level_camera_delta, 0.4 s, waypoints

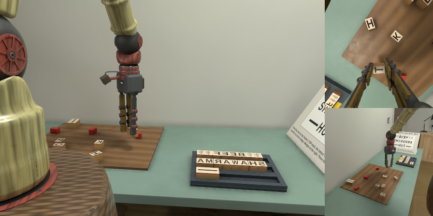R -107 296 913, -1 100 0, -54 -1 84, 33. Base. Camera 386, 0 25 97, 100 0 0

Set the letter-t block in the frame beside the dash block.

R587500437500415499491 B500500500
